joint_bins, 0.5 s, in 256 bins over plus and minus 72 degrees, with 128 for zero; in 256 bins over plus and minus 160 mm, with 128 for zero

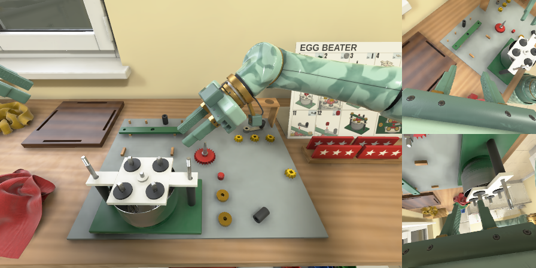R joints 106 28 -92 90 -61 67 -79, 495 32 1007, -26 75 -60, -95 -31 2, 34. L joints 98 70 -58 89 146 -108 -3, 540 366 1089, 30 -53 -79, -87 -48 0, 50. Torso joints 239. Base. Head 0 42. Camera 193 0 1280, 74 0 -67, 0 -100 0

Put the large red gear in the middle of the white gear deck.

144 128 113 129 111 125 160 80 128 128 128 128 128 128 128 115 128 128 128 128 128 128
